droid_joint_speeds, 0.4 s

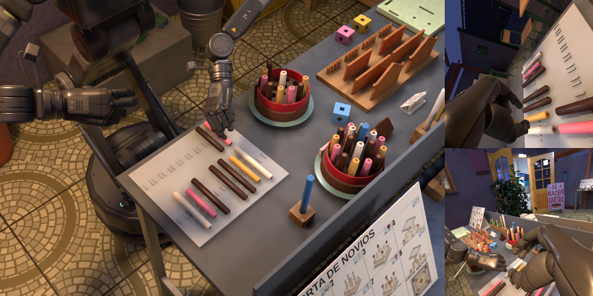R joints 24 64 -4 107 121 -63 5, 412 -248 1156, -15 78 -61, 88 39 28, 24, tips 15 27 124, 23 66 126, 7 66 125, -10 40 66, -21 39 60. L joints 79 29 -110 107 11 -41 44, 481 -6 901, 54 4 -84, -34 92 -17, 12, tips 15 -28 124, 15 -66 125, 6 -43 74, -10 -40 66, -21 -39 60. Torso joints 354. Base. Camera 1104 -602 1932, -45 42 -79, 68 73 0

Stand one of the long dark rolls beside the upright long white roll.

[0.00, 0.00, 0.00, 0.00, -0.01, 0.01, 0.00, 0.75, 0.000, 0.000, 0.000, 0.000, 0.000, 0.000, 0.000, 0.000, 0.000, 0.000, 0.000, 0.000, 0.000, 0.000, 0.000, -0.08, -0.55, -0.24, -0.51, -0.32, 0.01, -0.31, 0.88, 0.000, 0.000, 0.000, 0.000, 0.000, 0.000, 0.000, 0.000, 0.000, 0.000, 0.000, 0.000, 0.000, 0.000, 0.000, 0.003, 0.000, 0.000, 0.000]
